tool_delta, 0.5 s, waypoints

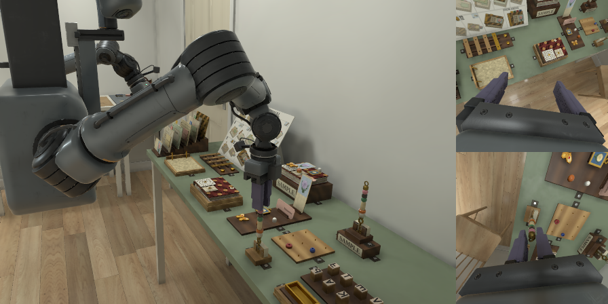R 93 415 847, 0 100 0, 63 0 77, 21. L -259 293 1358, 58 81 -10, -9 -5 -99, 94. Base. Camera 572, 1 31 95, 100 -2 0

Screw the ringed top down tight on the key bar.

R500500500500500500486 L500500500 B500500500
